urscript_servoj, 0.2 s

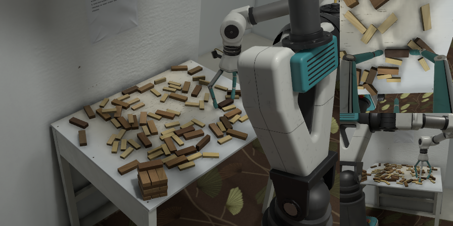R joints 99 76 -106 103 -96 70 -26, 479 -383 17, -7 1 -100, -59 -81 4, 145, tips 0 -49 199, 43 25 199, -119 69 177. Torso joints 142. Base. Camera -222 681 881, 55 -59 -59, -73 -69 1
servoj([1.7238, 1.3339, -1.8457, 1.8023, -1.6732, 1.2304, -0.4538])
rq_move(43)
set_thumb([0.000, -0.049, 0.199])
set_index([0.043, 0.025, 0.199])
set_middle([-0.119, 0.069, 0.177])
set_torso([0.142])
set_base([0.000, 0.000, 0.0000])

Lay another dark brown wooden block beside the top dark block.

servoj([1.7201, 1.3324, -1.8471, 1.8014, -1.6759, 1.2245, -0.4523])
rq_move(44)
set_thumb([0.000, -0.050, 0.199])
set_index([0.043, 0.024, 0.199])
